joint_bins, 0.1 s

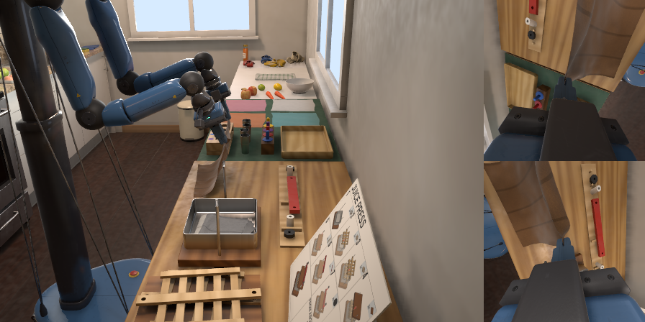R joints -7 6 105 11 -88 -81, 544 -118 208, 37 24 -90, 93 -6 37, 2. L joints -10 7 105 2 -90 -80, 547 122 210, 37 -11 -92, -93 -1 -37, 2. Torso joints 842. Base. Camera 649 -1468 709, -3 92 -40, 100 2 -3

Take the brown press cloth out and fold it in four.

128 135 117 128 129 127 1 129 134 117 128 130 127 0 128 128 128 128
